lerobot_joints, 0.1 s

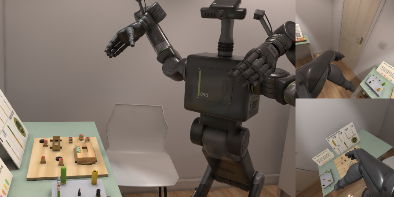R joints 24 132 25 134 -75 77 -23, 346 -291 1237, 72 30 -63, 13 -95 -30, 96, tips 15 -12 123, 21 106 124, 4 106 125, -13 107 122, -28 104 102. L joints 76 58 -27 125 64 -91 95, 467 226 1211, 43 -60 -68, -86 -50 -10, 96, tips 15 12 123, 21 -106 124, 4 -106 125, -13 -107 122, -28 -104 102. Torso joints 268. Camera 1345 562 1320, -80 -56 -21, -59 81 7
{"right_j1.pos": 24.0, "right_j2.pos": 132.5, "right_j3.pos": 24.7, "right_j4.pos": 134.4, "right_j5.pos": -74.5, "right_j6.pos": 77.1, "right_j7.pos": -22.6, "right_grip.pos": 100, "right_thumb_x.pos": 14.9, "right_thumb_y.pos": -12.0, "right_thumb_z.pos": 123.1, "right_index_x.pos": 21.1, "right_index_y.pos": 105.6, "right_index_z.pos": 124.2, "right_middle_x.pos": 3.9, "right_middle_y.pos": 106.3, "right_middle_z.pos": 125.3, "right_ring_x.pos": -12.6, "right_ring_y.pos": 106.7, "right_ring_z.pos": 121.6, "right_little_x.pos": -28.1, "right_little_y.pos": 104.4, "right_little_z.pos": 102.2, "left_j1.pos": 75.6, "left_j2.pos": 57.9, "left_j3.pos": -26.7, "left_j4.pos": 125.3, "left_j5.pos": 64.4, "left_j6.pos": -90.9, "left_j7.pos": 94.7, "left_grip.pos": 100, "left_thumb_x.pos": 15.0, "left_thumb_y.pos": 12.0, "left_thumb_z.pos": 123.1, "left_index_x.pos": 21.1, "left_index_y.pos": -105.6, "left_index_z.pos": 124.2, "left_middle_x.pos": 4.0, "left_middle_y.pos": -106.2, "left_middle_z.pos": 125.3, "left_ring_x.pos": -12.6, "left_ring_y.pos": -106.9, "left_ring_z.pos": 121.5, "left_little_x.pos": -28.2, "left_little_y.pos": -104.4, "left_little_z.pos": 102.2, "t1.pos": 267.9}

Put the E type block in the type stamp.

{"right_j1.pos": 26.3, "right_j2.pos": 130.8, "right_j3.pos": 20.0, "right_j4.pos": 134.3, "right_j5.pos": -73.0, "right_j6.pos": 72.5, "right_j7.pos": -17.6, "right_grip.pos": 100, "right_thumb_x.pos": 14.9, "right_thumb_y.pos": -12.0, "right_thumb_z.pos": 123.1, "right_index_x.pos": 21.1, "right_index_y.pos": 105.6, "right_index_z.pos": 124.3, "right_middle_x.pos": 3.9, "right_middle_y.pos": 106.3, "right_middle_z.pos": 125.3, "right_ring_x.pos": -12.6, "right_ring_y.pos": 106.7, "right_ring_z.pos": 121.6, "right_little_x.pos": -28.1, "right_little_y.pos": 104.3, "right_little_z.pos": 102.2, "left_j1.pos": 75.5, "left_j2.pos": 57.9, "left_j3.pos": -26.8, "left_j4.pos": 125.4, "left_j5.pos": 64.3, "left_j6.pos": -90.8, "left_j7.pos": 94.8, "left_grip.pos": 100, "left_thumb_x.pos": 15.0, "left_thumb_y.pos": 11.9, "left_thumb_z.pos": 123.1, "left_index_x.pos": 21.1, "left_index_y.pos": -105.6, "left_index_z.pos": 124.2, "left_middle_x.pos": 4.0, "left_middle_y.pos": -106.2, "left_middle_z.pos": 125.3, "left_ring_x.pos": -12.6, "left_ring_y.pos": -106.9, "left_ring_z.pos": 121.5, "left_little_x.pos": -28.2, "left_little_y.pos": -104.4, "left_little_z.pos": 102.2, "t1.pos": 268.3}
